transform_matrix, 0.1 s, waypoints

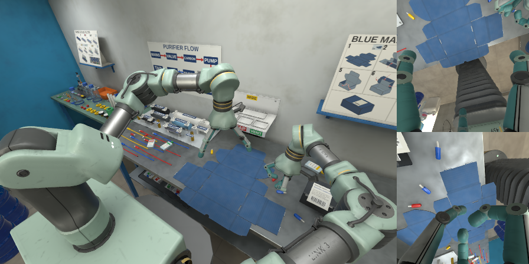R 545 -215 161, -21 14 -97, -69 68 25, 9, tips 0 0 147, 17 9 108, -17 10 108. L 459 -13 358, 0 0 -100, 18 -98 0, 142, tips 0 96 139, 83 -48 140, -83 -48 140. Base. Camera 22 -254 784, 63 50 -59, 57 -82 -8
right matrix: -0.693 -0.690 -0.211 0.545 -0.719 0.681 0.136 -0.215 0.050 0.245 -0.968 0.161; gripper: 0.009; thumb: 0.000 0.000 0.147; index: 0.017 0.009 0.108; middle: -0.017 0.010 0.108
left matrix: 0.983 0.183 -0.003 0.459 0.183 -0.983 0.004 -0.013 -0.002 -0.004 -1.000 0.358; gripper: 0.142; thumb: 0.000 0.096 0.139; index: 0.083 -0.048 0.140; middle: -0.083 -0.048 0.140
base: 0.000 0.000 0.000

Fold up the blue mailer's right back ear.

right matrix: -0.693 -0.690 -0.212 0.546 -0.720 0.681 0.135 -0.215 0.051 0.246 -0.968 0.161; thumb: 0.000 0.000 0.146; index: 0.016 0.009 0.108
left matrix: 0.606 0.796 0.001 0.489 0.796 -0.606 0.004 -0.004 0.004 -0.001 -1.000 0.238
